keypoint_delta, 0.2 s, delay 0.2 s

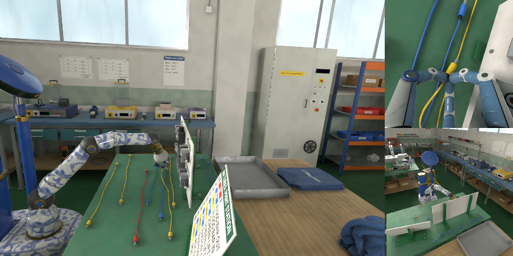R -141 608 1375, 26 86 43, 96 -25 -8, 4, tips 0 -12 132, 8 5 130, -6 5 131. Base. Camera 647, 1 24 97, 100 -4 0

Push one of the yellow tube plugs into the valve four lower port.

R471467465552500455537501438t500503499i499500500m503497497 B500500500
